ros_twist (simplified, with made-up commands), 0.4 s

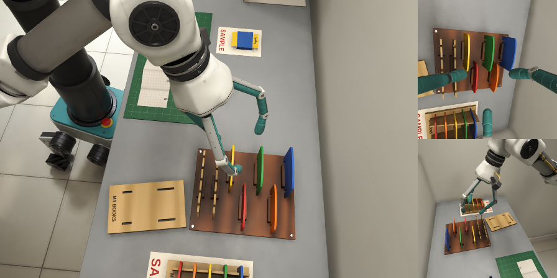R 627 -271 203, 38 4 -92, 91 -20 37, 72, tips 0 -41 200, 37 22 200, -37 22 200. Base. Camera 649 -512 698, -13 42 -90, 94 33 2

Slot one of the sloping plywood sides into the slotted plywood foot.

twist: {linear: {x: -0.040, y: -0.048, z: -0.079}, angular: {x: -0.54, y: 0.22, z: 0.38}}
gripper: {position: 0.036}
thumb: {thumb_x: 0.000, thumb_y: 0.042, thumb_z: 0.000}
index: {index_x: -0.034, index_y: -0.018, index_z: 0.000}
middle: {middle_x: 0.034, middle_y: -0.018, middle_z: 0.000}
cmd_vel: {linear: {x: 0.000, y: 0.000}, angular: {z: 0.000}}
